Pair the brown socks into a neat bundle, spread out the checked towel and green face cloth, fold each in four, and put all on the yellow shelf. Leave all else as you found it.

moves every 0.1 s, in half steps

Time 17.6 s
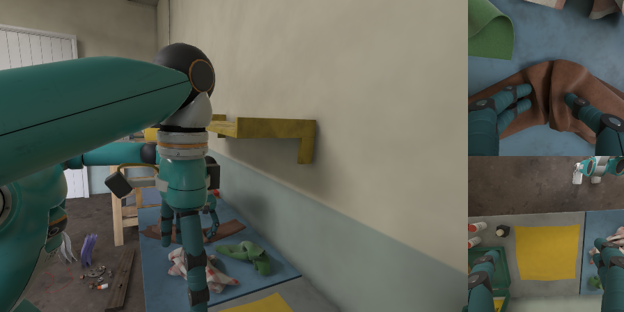C511 R487551317500600500459500591126t500425646i512574647m488574647e435520269 L478604428494600499402494482043t500533646i512473647m488472646e422545474

L494508500t500495500i500505500m500505500
L492508499t500494500i500505500m500505500
L492508499t500494499i500505500m500504500
L494508500t500494499i500504500m500504500
L494506500t500495500i500504501m500504501
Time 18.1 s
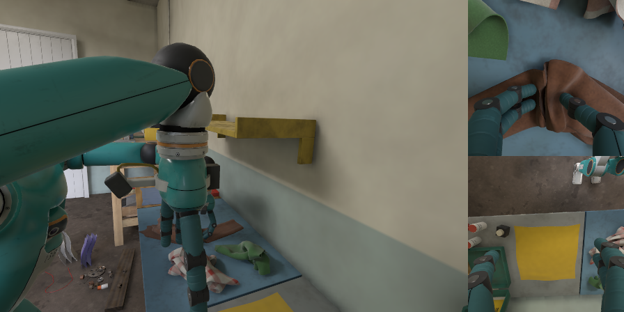C511 R487551317500600500459500591126t500425646i512574647m488574647e435520269 L476604428493600498402493483030t500527645i512479646m488479646e422545475

L494506500t500495500i500504500
L494506500t500496500i500504500m500504500
L494508500t500495500i500505500m500505500
L494508500t500495500i500505500m500505500
L494506500t500495500i500505500m500504500
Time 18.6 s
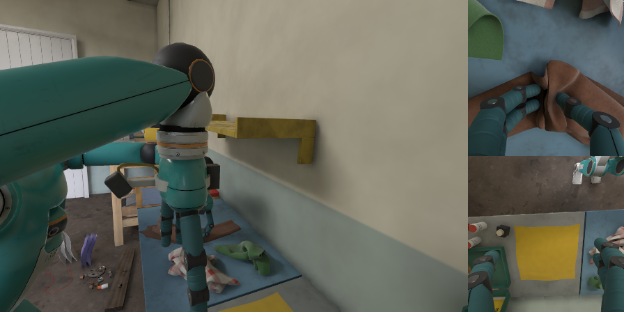C511 R487551316500600500459500591126t500425646i512574647m488574647e435520269 L475604428493600498402493483019t500521645i512485647m488484646e422545476

L494506500t500495500i500505500m500505500
Lt500495500i500505500m500505500
L496508500t500495500i500505500m500505500
L494508500t500499500i500506500m500505500
L494508500t500501500i500506500m500505500
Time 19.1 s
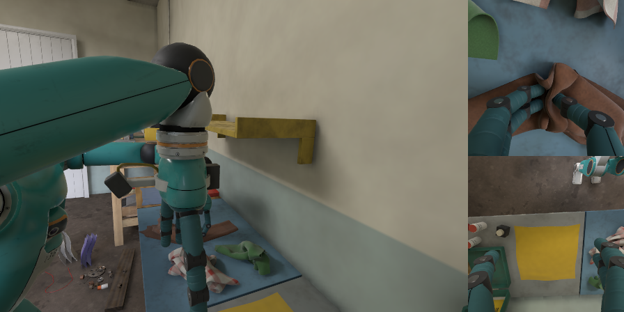C511 R487551316500600500459500591126t500425646i512574647m488574647e435520269 L474604427493600498402493482009t500516646i512490647m488490647e421545477

Li500506500m500506500
Li500507499m500506499
L498498502i500507499m500506499
L498486502m500506499
L496464502502500498500t500499500i500502499m500501500
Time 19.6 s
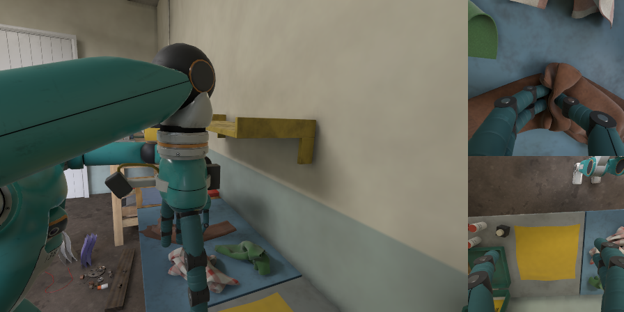C511 R487551316500600500459500591126t500425646i512574647m488574647e435520269 L473603428493600498402493482006t500519646i512496647m488495647e421544477

L494442502502500494500t500492497i500506497m500505497
L477422508507500484500t500494499i500503499m500504499
L457406517512502471500t500494500
L440396524517500457500t500494498i500505498m500505498e452422565
L430396527519500453500t500485494i500513494m500512494
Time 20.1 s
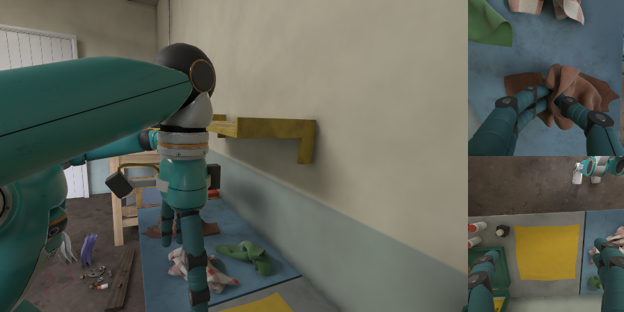C511 R487551317500600500459500591126t500425646i512574647m488574647e435520269 L465581431514599507403515483004t500517646i512497648m488496647e414530487

L425394537517498455500t500479490i500518491m500517491
L425400545513494463500
L424404555510490469500
L426410557508490472500
L438424550505490478500
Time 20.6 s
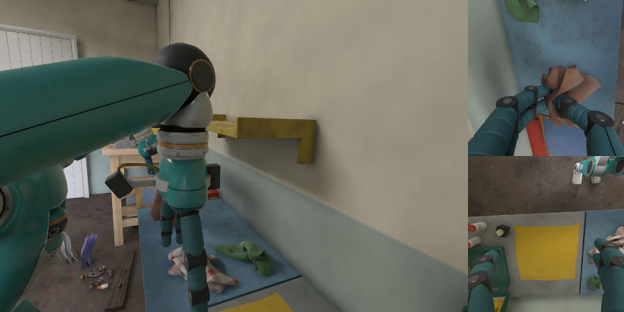C511 R487551317500600500459500591126t500425646i512574647m488574647e435520269 L446554444547586520416551482001t500516645i512498648m488497647e395514502

L456446535503492486500
L477470518502496494500
L491490507
hold
hold
